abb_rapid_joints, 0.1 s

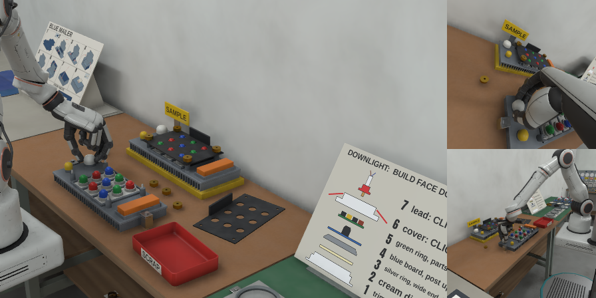R joints -48 26 112 -69 60 105, 520 303 59, 3 -1 -100, 81 -59 3, 27, tips 21 41 176, 34 89 178, 9 90 178, -15 61 79, -31 59 72. Torso joints 502. Base. Camera -459 -1275 909, 64 65 -41, 72 -69 1
MoveAbsJ [-47.7,25.9,111.8,-68.6,59.9,105.5], vmax, fine, tool0;
g_MoveTo 27.1;
Set_thumb [20.8,41.2,176.0];
Set_index [33.5,89.2,177.6];
Set_middle [9.1,90.1,177.5];
Set_ring [-14.7,61.4,79.4];
Set_little [-31.4,59.5,72.2];
Set_torso [502.4];
Set_base [0.0,0.0,0.0];

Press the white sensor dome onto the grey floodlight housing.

MoveAbsJ [-47.6,25.8,111.8,-68.3,60.0,105.1], vmax, fine, tool0;
g_MoveTo 12.3;
Set_thumb [22.7,56.2,172.3];
Set_index [32.5,82.6,176.1];
Set_middle [8.9,83.4,175.7];
Set_ring [-14.6,61.5,79.3];
Set_little [-30.6,59.2,72.6];
Set_base [0.0,0.1,0.0];
